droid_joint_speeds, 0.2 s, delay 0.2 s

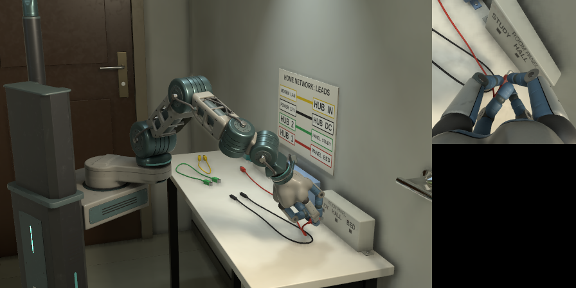R joints 63 38 43 78 -46 39 49, 233 -663 73, 52 -24 -82, -42 -91 0, 10, tips 0 -14 159, 22 0 157, 0 15 160, 12 0 137. Torso joints 538. Base. Camera -942 -1349 666, 72 63 -28, 66 -75 0

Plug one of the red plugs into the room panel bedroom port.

[0.10, -0.20, 0.26, -0.38, 0.14, -0.04, 0.22, 1.00, 0.000, 0.000, 0.000, 0.000, 0.000, 0.000, 0.000, 0.000, 0.000, 0.000, 0.000, 0.000, 0.000, 0.000, 0.000, 0.00]
